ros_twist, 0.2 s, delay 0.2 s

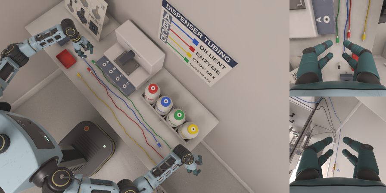R 508 -676 121, 10 -61 -78, 92 35 -16, 23, tips 19 -20 131, 19 20 131, -19 20 131, -19 -20 131. L 567 267 160, 1 -17 -99, -99 14 -3, 24, tips 19 20 131, 19 -20 131, -19 -20 131, -19 20 131. Base. Camera 393 -377 1197, 19 17 -97, 67 -74 1

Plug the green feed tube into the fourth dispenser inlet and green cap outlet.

right_twist: {linear: {x: -0.011, y: 0.184, z: 0.008}, angular: {x: 1.02, y: -0.13, z: -0.68}}
right_gripper: {position: 0.023}
right_thumb: {thumb_x: 0.000, thumb_y: 0.000, thumb_z: 0.000}
right_index: {index_x: 0.000, index_y: 0.000, index_z: 0.000}
right_middle: {middle_x: 0.000, middle_y: 0.000, middle_z: 0.000}
right_ring: {ring_x: 0.000, ring_y: 0.000, ring_z: 0.000}
left_twist: {linear: {x: 0.016, y: 0.017, z: -0.084}, angular: {x: 0.14, y: 0.02, z: 0.05}}
left_gripper: {position: 0.024}
left_thumb: {thumb_x: 0.000, thumb_y: 0.000, thumb_z: 0.000}
left_index: {index_x: 0.000, index_y: 0.000, index_z: 0.000}
left_middle: {middle_x: 0.000, middle_y: 0.000, middle_z: 0.000}
left_ring: {ring_x: 0.000, ring_y: 0.000, ring_z: 0.000}
cmd_vel: {linear: {x: 0.000, y: 0.000}, angular: {z: 0.00}}
